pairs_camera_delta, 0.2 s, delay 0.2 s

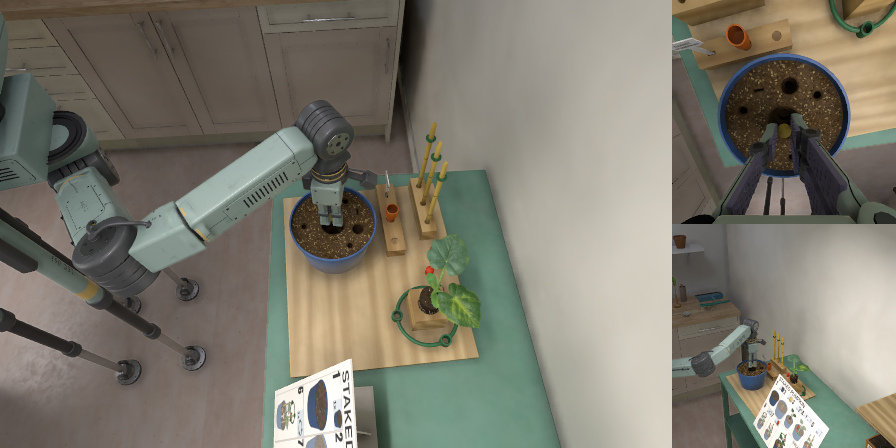R -7 -22 849, 4 50 87, -14 86 -49, 16. Base. Camera 881, -4 -50 -87

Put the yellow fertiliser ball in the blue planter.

position x=+1 y=+10 z=+17 rotation rx=+0.1 ry=+0.0 rz=-0.1 grip=-5 | base forward=+0 left=+0 turn_left=+0.0
